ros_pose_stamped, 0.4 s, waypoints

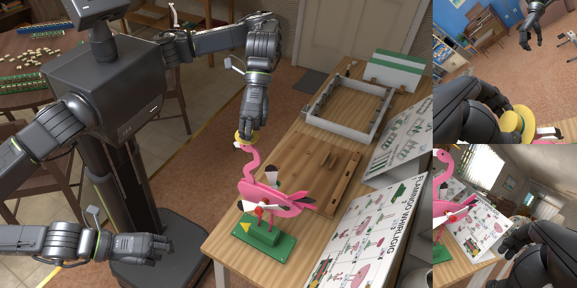R 413 -280 309, 26 41 -88, 82 38 42, 36, tips 13 15 105, 20 64 106, 5 64 105, -8 34 55, -18 32 50. L 462 34 444, -1 -2 -100, -35 94 -1, 23, tips 12 -21 104, 20 -57 105, 5 -56 105, -8 -35 47, -18 -35 43. Base. Camera 733 -494 981, -41 59 -70, 84 53 -4
right_pose: {position: {x: 0.4125, y: -0.2802, z: 0.3092}, orientation: {x: 0.496, y: 0.832, z: 0.248, w: 0.007}}
right_gripper: {position: 0.0362}
right_thumb: {thumb_x: 0.0128, thumb_y: 0.0148, thumb_z: 0.1048}
right_index: {index_x: 0.0196, index_y: 0.0637, index_z: 0.1056}
right_middle: {middle_x: 0.0053, middle_y: 0.0635, middle_z: 0.1054}
right_ring: {ring_x: -0.0082, ring_y: 0.0339, ring_z: 0.0552}
right_little: {little_x: -0.0176, little_y: 0.0325, little_z: 0.0499}
left_pose: {position: {x: 0.4617, y: 0.0338, z: 0.4437}, orientation: {x: 0.177, y: -0.984, z: 0.007, w: 0.008}}
left_gripper: {position: 0.0233}
left_thumb: {thumb_x: 0.0125, thumb_y: -0.0207, thumb_z: 0.1043}
left_index: {index_x: 0.0198, index_y: -0.0567, index_z: 0.1051}
left_middle: {middle_x: 0.0049, middle_y: -0.0565, middle_z: 0.1053}
left_ring: {ring_x: -0.0084, ring_y: -0.0352, ring_z: 0.0475}
left_little: {little_x: -0.0181, little_y: -0.0346, little_z: 0.0428}
base: {forward: 0.0000, left: 0.0000, turn_left: 0.000}

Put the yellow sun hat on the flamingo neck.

right_pose: {position: {x: 0.4126, y: -0.2803, z: 0.3091}, orientation: {x: 0.496, y: 0.832, z: 0.248, w: 0.007}}
right_gripper: {position: 0.0366}
right_thumb: {thumb_x: 0.0133, thumb_y: 0.0147, thumb_z: 0.1048}
right_ring: {ring_x: -0.0082, ring_y: 0.0340, ring_z: 0.0549}
right_little: {little_x: -0.0178, little_y: 0.0329, little_z: 0.0498}
left_pose: {position: {x: 0.4624, y: 0.0365, z: 0.4364}, orientation: {x: 0.178, y: -0.984, z: 0.007, w: 0.008}}
left_gripper: {position: 0.0083}
left_thumb: {thumb_x: 0.0132, thumb_y: -0.0291, thumb_z: 0.1027}
left_index: {index_x: 0.0191, index_y: -0.0521, index_z: 0.1041}
left_middle: {middle_x: 0.0049, middle_y: -0.0517, middle_z: 0.1031}
left_ring: {ring_x: -0.0085, ring_y: -0.0353, ring_z: 0.0473}
left_little: {little_x: -0.0178, little_y: -0.0346, little_z: 0.0427}
base: {forward: 0.0000, left: -0.0001, turn_left: 0.000}
